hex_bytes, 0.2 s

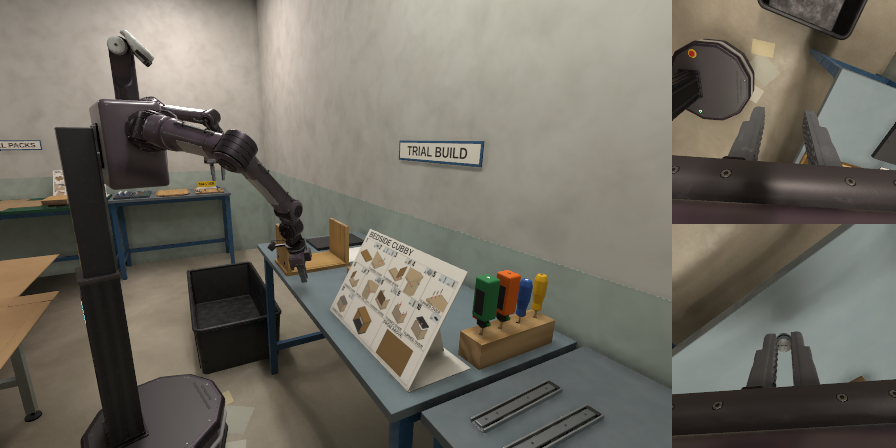R -118 496 1173, 17 96 22, 4 -23 97, 12. L -573 189 1674, 0 100 0, 77 0 63, 36. Base. Camera 556, 0 24 97, 100 0 0

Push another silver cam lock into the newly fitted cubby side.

A0E9368126C27118E8FFF804805803800800800ACB800800800
